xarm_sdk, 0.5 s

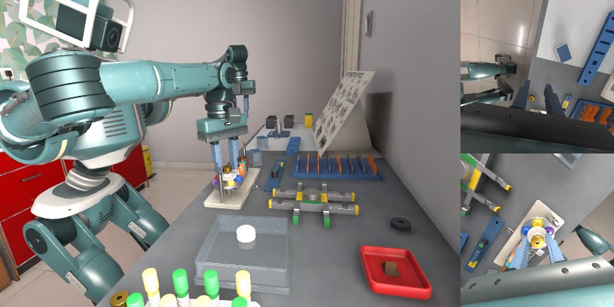R 430 -58 81, 1 0 -100, -63 -77 0, 33. L 372 303 146, -1 0 -100, 100 0 -1, 30. Base. Camera 633 -615 290, -31 91 -29, 95 30 -8
right.set_servo_cartesian([430.0, -58.0, 80.9, -179.7, -0.3, -39.3])
right.set_gripper_position(252)
left.set_servo_cartesian([372.3, 303.1, 146.5, -179.7, 0.0, 89.9])
left.set_gripper_position(230)
base.move(0.0, 0.0, 0.0)

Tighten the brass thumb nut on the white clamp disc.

right.set_servo_cartesian([430.0, -58.4, 80.3, -179.7, -0.2, 22.5])
left.set_servo_cartesian([372.5, 302.9, 146.8, -179.7, 0.0, 89.9])
base.move(0.1, 0.0, 0.0)
